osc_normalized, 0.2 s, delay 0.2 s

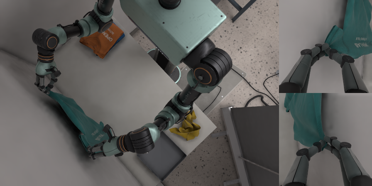R 596 -178 445, 68 41 -61, 67 0 74, 0, tips 0 -9 146, 12 3 148, -12 3 146. L 593 159 532, 77 -40 -51, -55 0 -83, 0, tips 0 7 145, 12 0 146, -12 -6 147. Base. Camera 362 179 1322, -7 -7 -99, -74 67 0

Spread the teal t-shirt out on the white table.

[0.000, 0.003, 0.000, 0.000, 0.000, 0.000, 0.99, 0.000, 0.000, 0.000, 0.000, 0.000, 0.000, 0.000, 0.000, 0.000, 0.000, -0.004, -0.009, -0.009, -0.003, -0.008, 1.00, 0.000, 0.000, 0.000, 0.000, 0.000, 0.000, 0.000, 0.000, 0.000, 0.000, 0.000, 0.000]
